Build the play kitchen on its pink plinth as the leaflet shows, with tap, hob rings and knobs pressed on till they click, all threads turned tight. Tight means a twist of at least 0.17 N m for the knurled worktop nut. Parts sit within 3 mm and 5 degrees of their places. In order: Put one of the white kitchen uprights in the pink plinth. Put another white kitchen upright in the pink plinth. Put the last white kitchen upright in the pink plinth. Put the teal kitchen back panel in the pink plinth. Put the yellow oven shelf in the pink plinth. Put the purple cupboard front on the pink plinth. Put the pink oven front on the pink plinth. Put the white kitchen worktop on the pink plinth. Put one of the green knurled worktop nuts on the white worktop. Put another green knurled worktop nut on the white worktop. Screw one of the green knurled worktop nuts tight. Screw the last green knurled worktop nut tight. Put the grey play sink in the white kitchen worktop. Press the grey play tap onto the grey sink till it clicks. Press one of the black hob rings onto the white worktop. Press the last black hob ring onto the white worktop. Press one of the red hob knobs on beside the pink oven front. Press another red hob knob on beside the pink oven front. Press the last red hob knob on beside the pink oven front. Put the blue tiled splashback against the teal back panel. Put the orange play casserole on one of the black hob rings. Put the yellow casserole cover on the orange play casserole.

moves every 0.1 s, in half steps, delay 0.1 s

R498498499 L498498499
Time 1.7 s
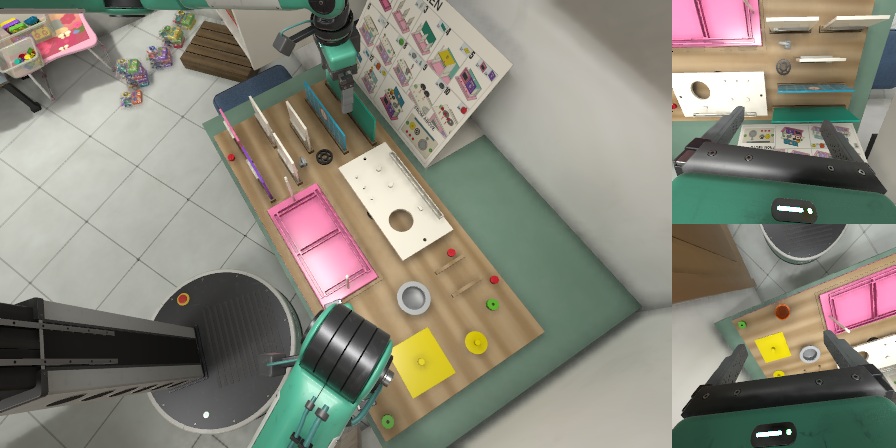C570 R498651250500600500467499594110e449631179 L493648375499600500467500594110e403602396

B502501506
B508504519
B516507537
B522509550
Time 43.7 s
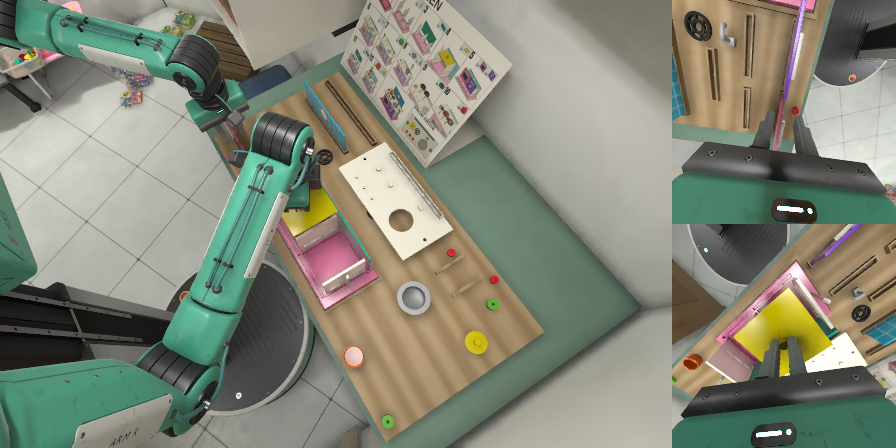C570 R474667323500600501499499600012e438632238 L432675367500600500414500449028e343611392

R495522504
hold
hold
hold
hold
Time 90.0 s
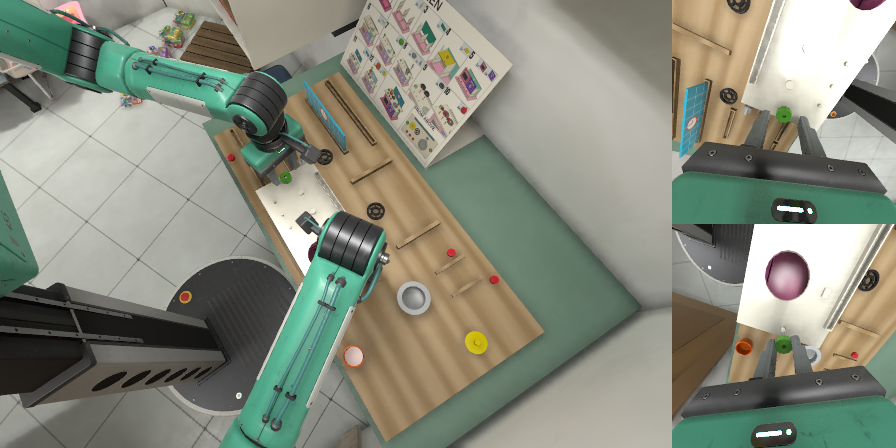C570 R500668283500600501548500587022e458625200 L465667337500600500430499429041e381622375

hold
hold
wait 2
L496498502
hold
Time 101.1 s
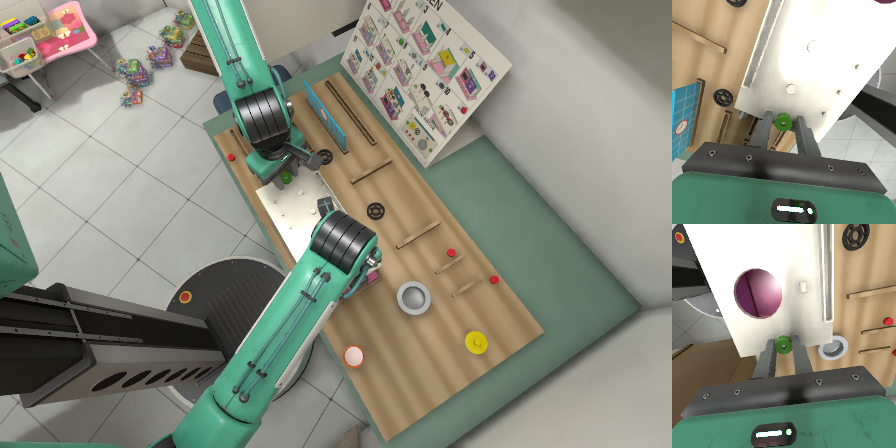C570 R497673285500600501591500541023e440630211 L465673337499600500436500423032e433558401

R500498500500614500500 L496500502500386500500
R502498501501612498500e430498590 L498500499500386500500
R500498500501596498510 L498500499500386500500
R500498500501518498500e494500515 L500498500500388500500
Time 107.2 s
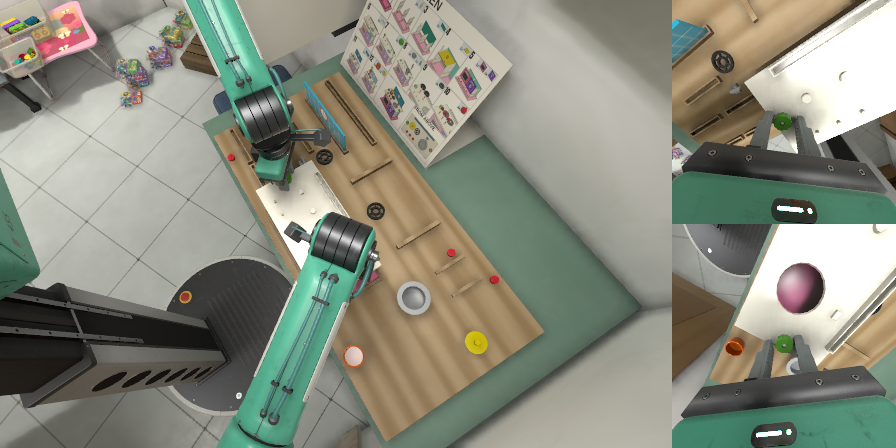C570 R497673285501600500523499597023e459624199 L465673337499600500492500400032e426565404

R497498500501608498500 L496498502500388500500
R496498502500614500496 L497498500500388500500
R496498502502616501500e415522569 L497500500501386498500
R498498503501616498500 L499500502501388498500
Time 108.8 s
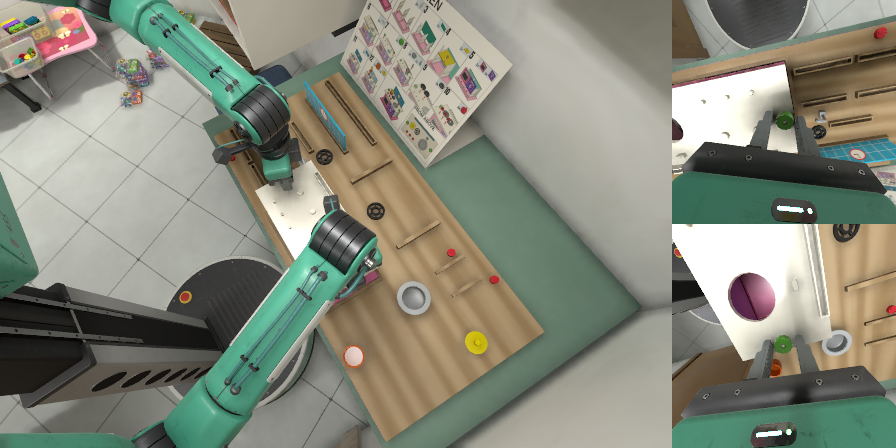C570 R497673285500600501587499550033e441630211 L465673337499600500474500596032e394604396

R500498497500388500500 L498498499501388498500e469538464
R498498499500386500500 L498500499500388500500
R497498500500386503500 L500498500500386500500
R498498499500404503487 L498498499501388498500e470538450
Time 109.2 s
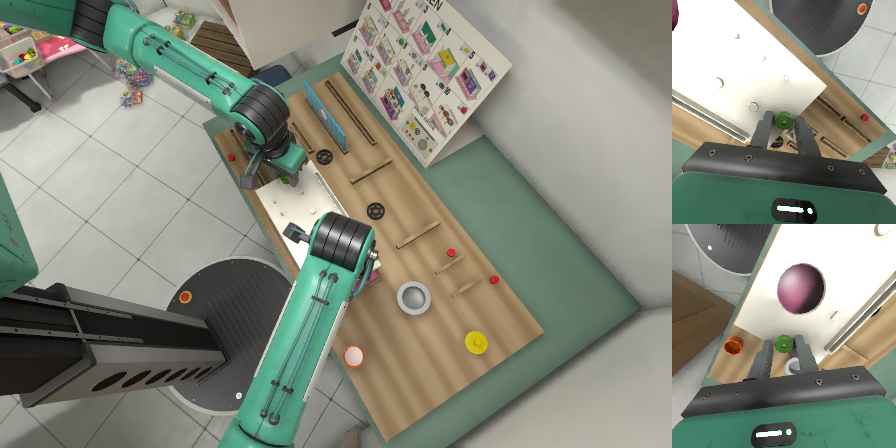C570 R497673285501600501517499599033e461623198 L465673337499600500409500542032e386613388

R498498499500484500500 L498500499501388498500
R497498500500570500500 L497500500501404498487e476530452
R497498500500608500500 L496498499501482498500
R497498500500616500500 L497498500501570498500
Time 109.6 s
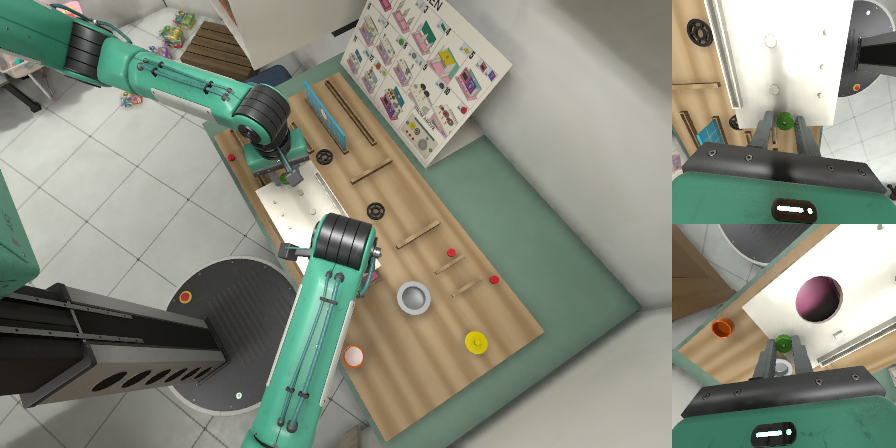C570 R497673285500600501502499600023e464622197 L465673337499600500408499462024e380621376

R499498502500616500496e414532551 L499498502500608500500e531460558
R499498502501616498500 L500496500500614500495
R499498502501616498500 L500496500500614500500
R499498502501618498500e413518575 L498498499500614500500e537456548
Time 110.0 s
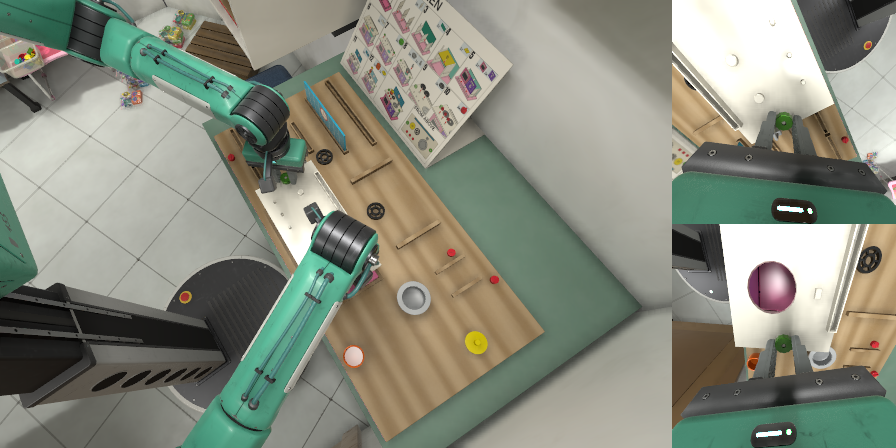C570 R497673285500600500578500563022e445629208 L465673337500600500404500528024e385614386

R499498502501616498500 L498498499500612500500
R500498503503616500500e421504588 L498498499500614500500
R500498503501616498500 L498498499500612500500
R502498501501600498510e440494583 L498498499500612500500
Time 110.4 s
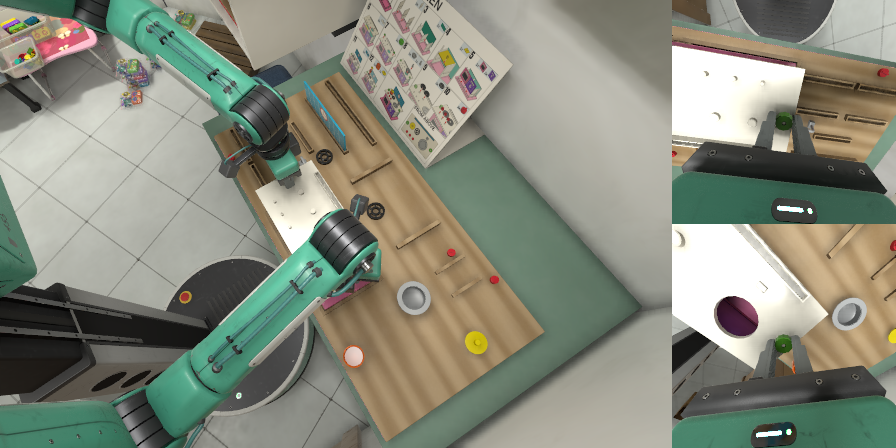C570 R497673285500600500598500480022e427632225 L465673337500600500460500592024e393605395

R502498501501518498500 L498498499502614501500
R502498501501432498500e542506444 L498498499502612501500e542454524
R499500494501396498500 L500496497502612501500
R498500493502388501500e576498412 L500496497503614500500
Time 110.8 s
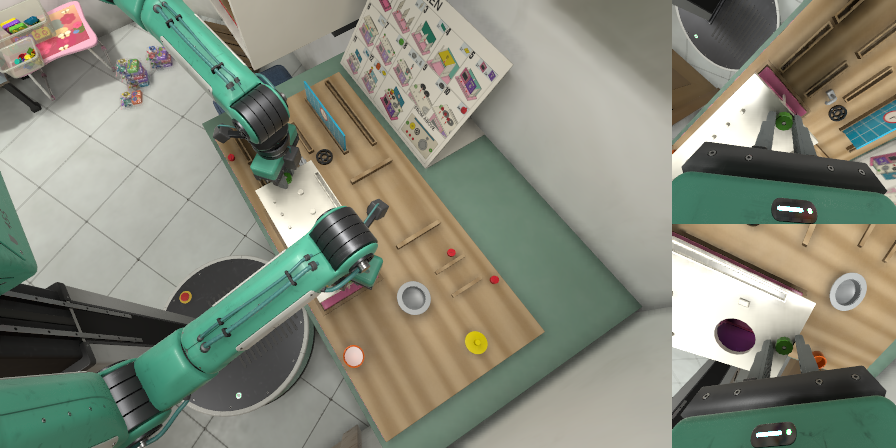C570 R497673286500600500594500466032e424632229 L464673337500600499544501590024e401595401

R497498498502386501500 L500496497501614498500
R497498500500388500500e588486426 L500496497500612500500
R498500499500388500500 L500496497500612500500
R500500497500386500500 L500496497500614500500e540454507
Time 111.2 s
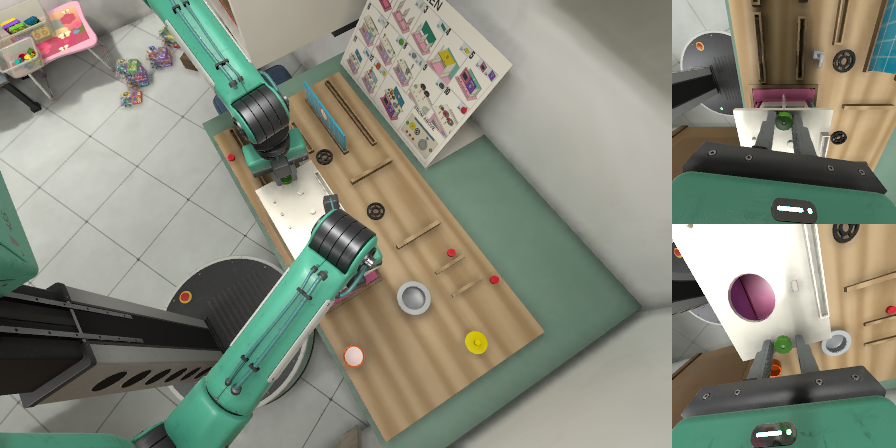C570 R497673285501600500587499550032e441630211 L464674338500600500597500524024e409586405

R497498498502388501500 L500496497500614500500
R497498498500388503500 L500496497500614500500
R498498499500388500500 L500496497500612500500e540454497
R500498500500402500487 L500496497501612498500
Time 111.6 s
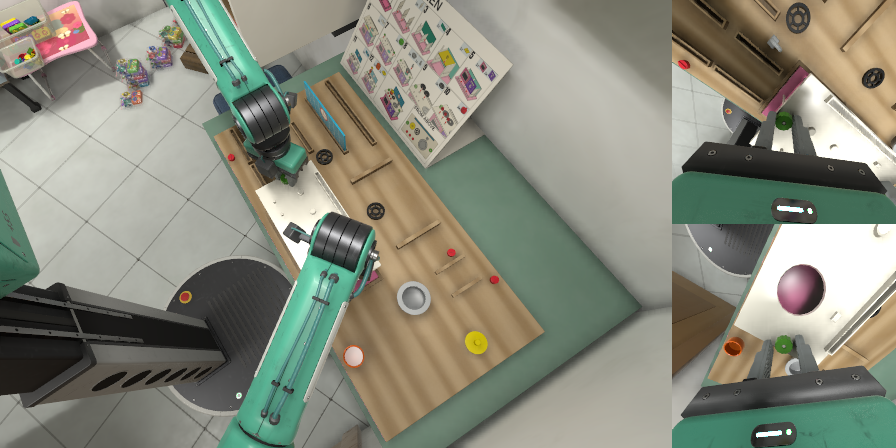C570 R497673285500600501518499598032e460624198 L464674338499600500581501441024e417576406

R498498499502484501500 L500496497500614497500
R498498499502570501500 L500496497500614500500
R497498500500608500500e427536537 L497496498500612500500
R497498500500616500496 L497496498500612500500
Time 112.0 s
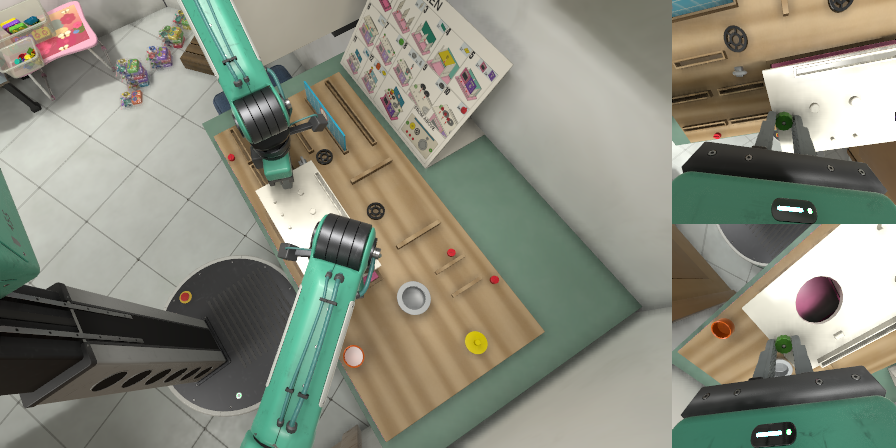C570 R497673285500600501502499600023e463622197 L464674338500600500507500400024e425567404

R497498500500616500500 L498496496500614500500e540456480
R499498502500616500500 L500496497500598500510
R499498502503616500500 L500496497500516500508
R499498502503616500500e416518575 L500496497498430499500
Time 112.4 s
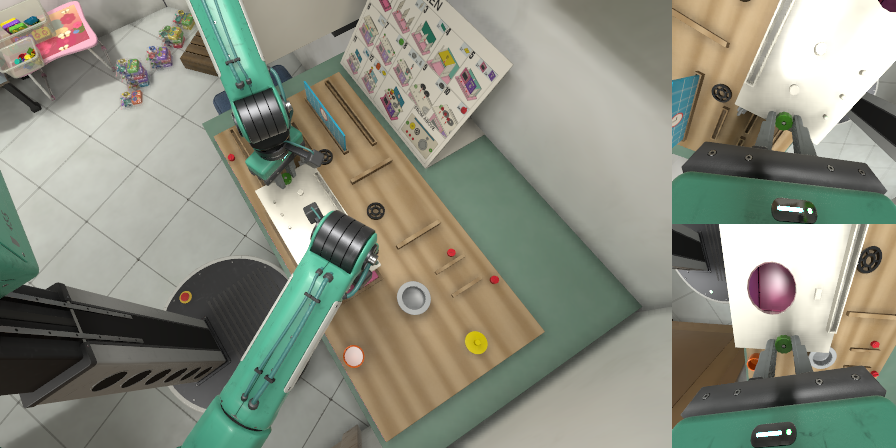C570 R497673285500600500578500563022e445629208 L464674338499600500432500427024e433557401

R500498500501616498500 L496498502500394500500
R502498501500616500500e424504588 L498498503500388500500
R502498501500616500500 L499500502500388500500
R500498500501610498500e437492590 L500500500500394500500e468538509
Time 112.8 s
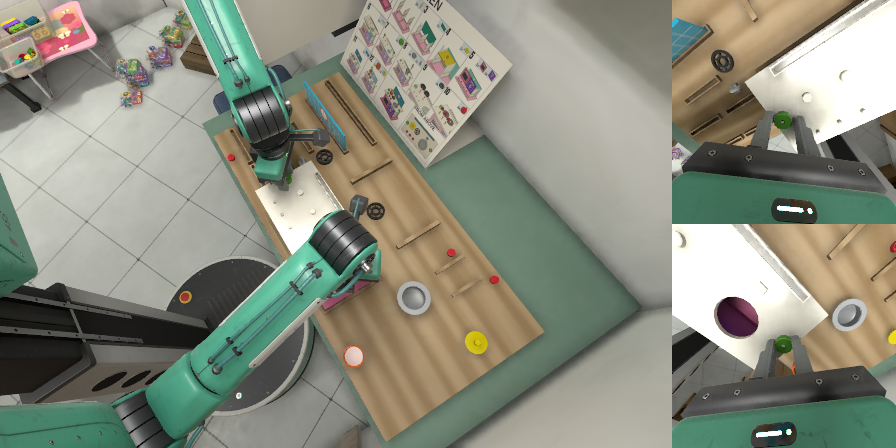C570 R497673285500600500598500481022e427632225 L464673337499600500492500400032e427565404

R500498500501568498500 L498500499501434498500
R500498500501524498500 L500498497501478498500
L500498497
hold
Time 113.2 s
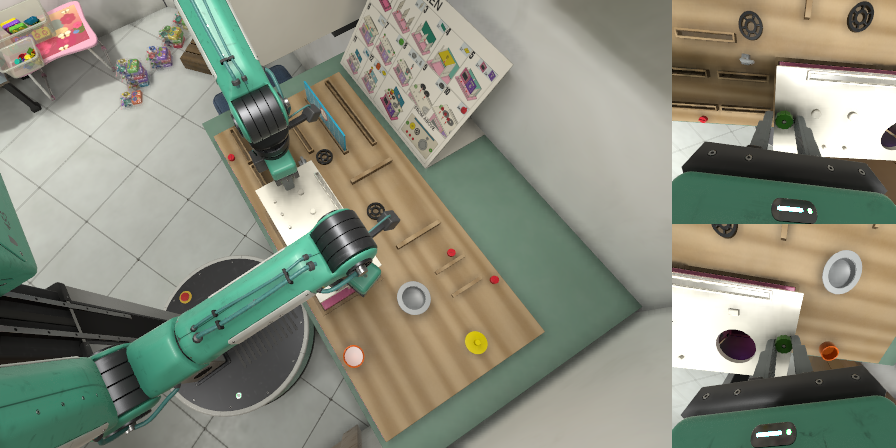C570 R497673285500600500576500435022e418630237 L464673338500600500542500409032e422570405

R500498500501494498510 L498500499500494500500
R502498501501452498500 L498500499500452500500
R500498500500408500500e559510425 L500498500500408500500
R498498496500388500500 L498498499500392500500
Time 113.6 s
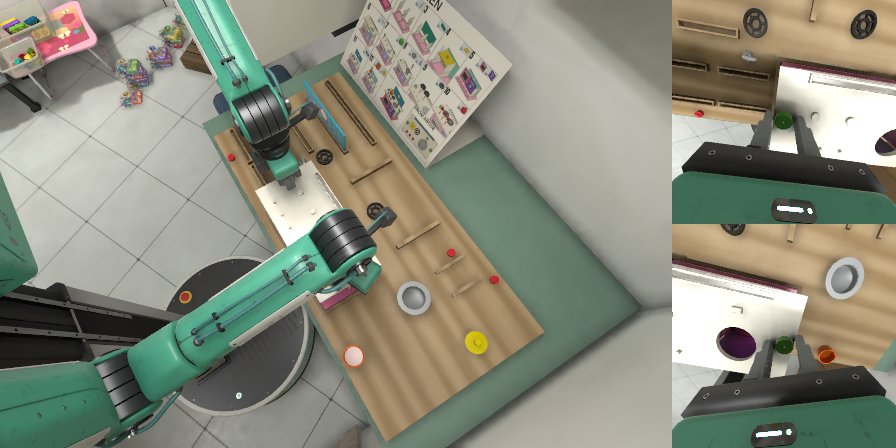C570 R497673285501600501585500448032e420631234 L464673338500600500556500417032e420572405

R498498496500384500500e582498411 L497498498500388500500
R497498498500384500500 L498498499500386500500
R497500498500386500500 L498500499500386500500e468540493
R498500499502384501500 L497500500500386500500
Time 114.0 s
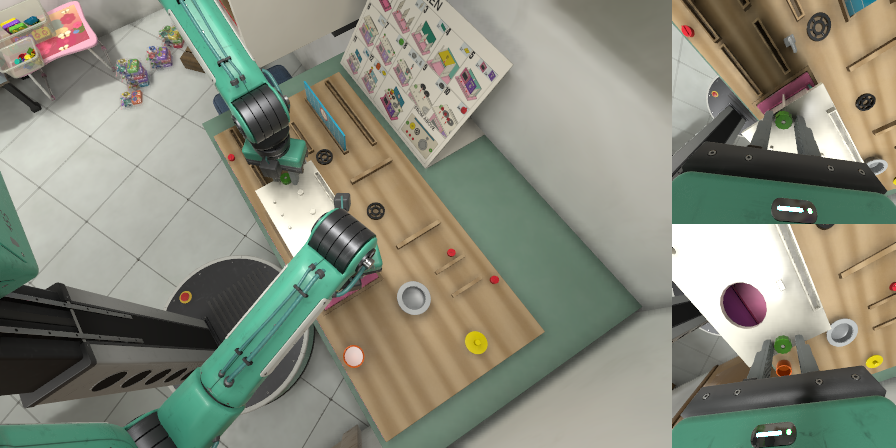C570 R497673285501600500595499532032e437631214 L465673337500600500599500488032e412582405

R498498499500384503500e596474439 L497500500501388498500
R498498499499386502500 L498500499500388500500
R498498499500402500487 L498498499500386500500
R498498499502484501500 L497498500500388500500e468538483
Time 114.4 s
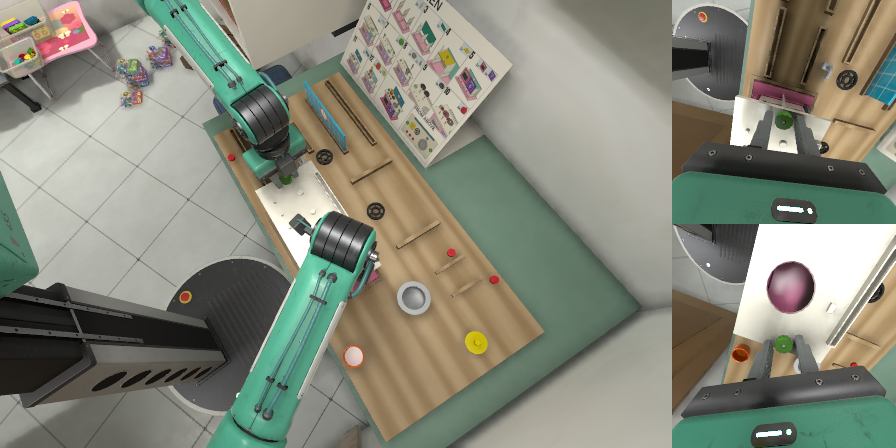C570 R497673285500600500535500594032e457625200 L465673337499600500573501568032e404592403

R497498500502572501500 L497498500501388498500
R497498500500610500500 L497498500501388498500
R497498500500616500495e415528559 L496500499500388500500
R499498502501618498500 L497500500500388500500
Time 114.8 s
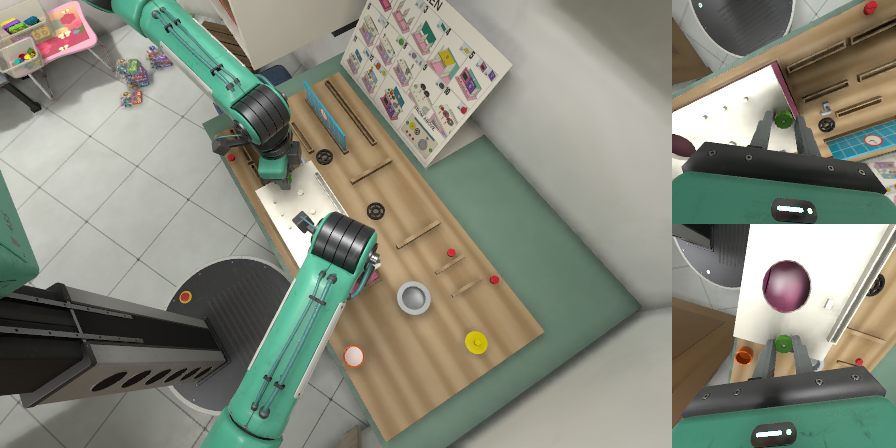C570 R497673285500600501560500580024e450627204 L465673337500600500495500600032e396601398

R499498502501620498500 L500500500501388498500e470540467
R499498502501618498500e417514583 L498500499501388498500
R500498503501618498500 L498498499498386499500
R502498501503618500500e426498595 L500498497498388499500
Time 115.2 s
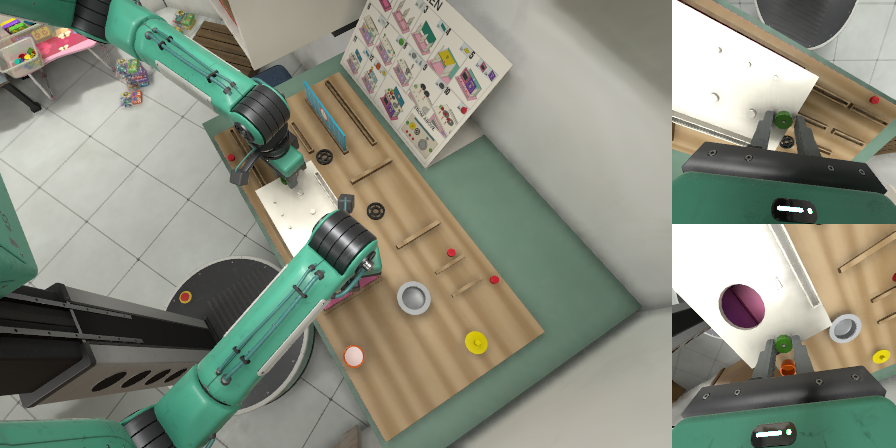C570 R497673285500600500600500504024e431632220 L464673337499600500420499561032e389610391

R500498500501602498510 L498500499500388500500
R500498500501520498508e490498517 L498500499500386500500e473536447
R500498500501432498500 L500498497501404498488
R501500496500392500500e572504414 L501498496503484500500
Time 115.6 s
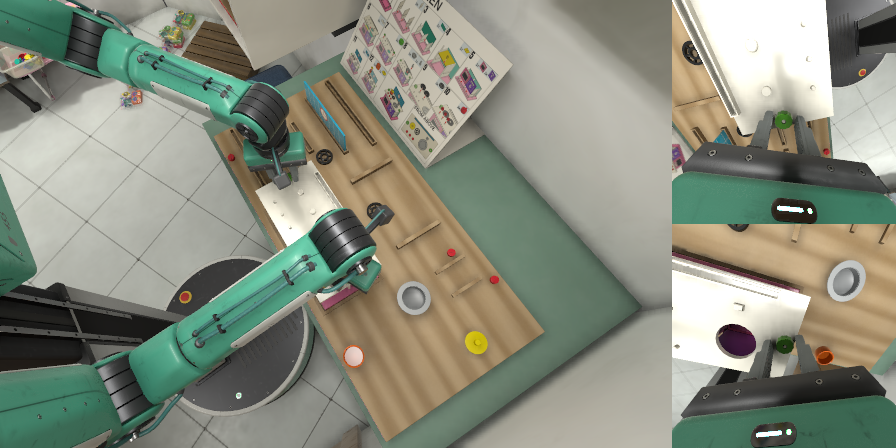C570 R497673285500600501586500449032e421631233 L464673337500600499402499478032e381619379

R498500496500386500500 L502498494503572500500
R500498497500384500500e587490418 L501498496500610500500e534460558
R498498499500384503500 L501498496498618499495
R498498499500386503500e593478433 L498498499500618500500
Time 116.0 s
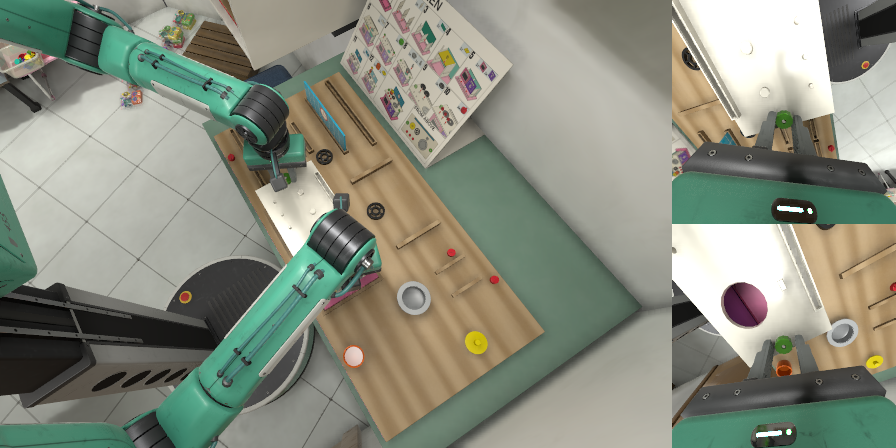C570 R497673285501600500595499532032e437631214 L464673337500600500400500506023e384616384

R498500499500386500500 L498498499500618500500
R498498499500386500500 L498498499500618500500e539454544
R498498499502402501488 L498498499500616500500
R498498499502484501500 L498498499500614500500
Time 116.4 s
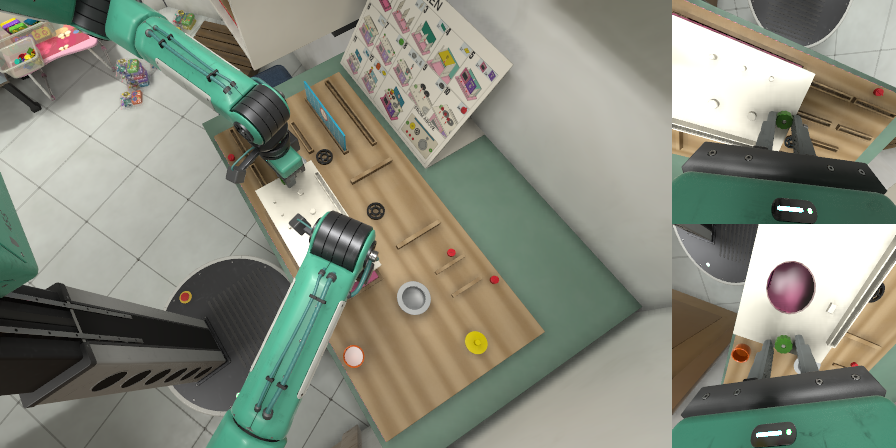C570 R497673285500600500535500594032e457625200 L465673337500600500443500582022e391607394

R497498500502572501500 L498498499502614501500e540454530
R497498500500610500500 L497498500500616500500
R497498500500618500500e413528559 L497498500500616500500
R499498502503618500496 L497498500500614500500
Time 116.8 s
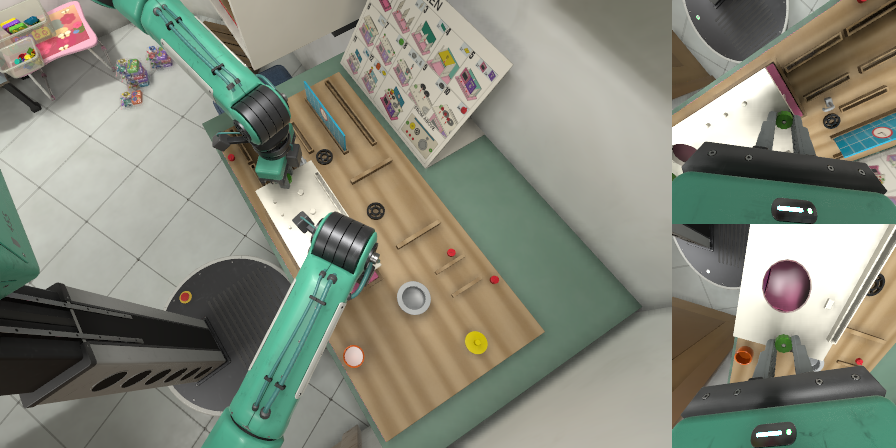C570 R497673285500600500560500580023e451628204 L465673337500600500528500596022e399597401

R499498502501618498500 L497498500501616498500
R499498502501618498500e417514583 L498498499501618498500e542452514
R500498503501618498500 L500498500500618500500
R500498503503620500500e425498596 L498498499502618501500
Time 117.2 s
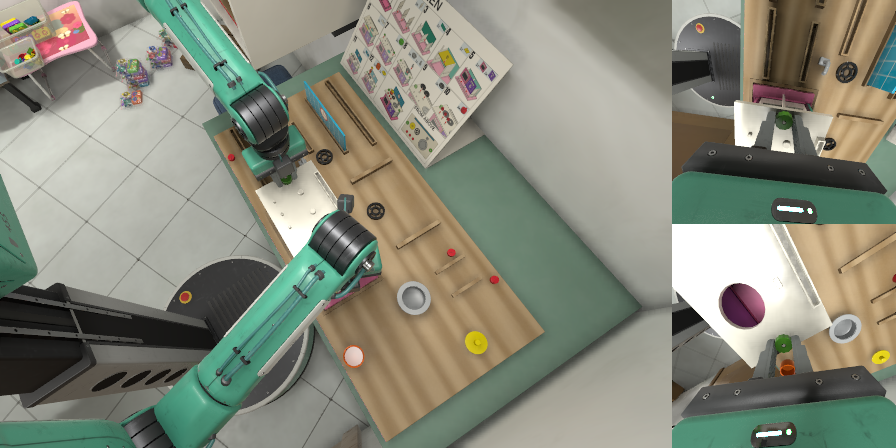C570 R497673285500600500600500504022e431631219 L464673337500600500592500540025e407587404

R502498501501602498510 L498498499501616498500
R502498501501520498500 L498498499500616500500
R499498502501432498500e544506445 L498498499500616500500
R501498496500394500500 L498496496500616500500
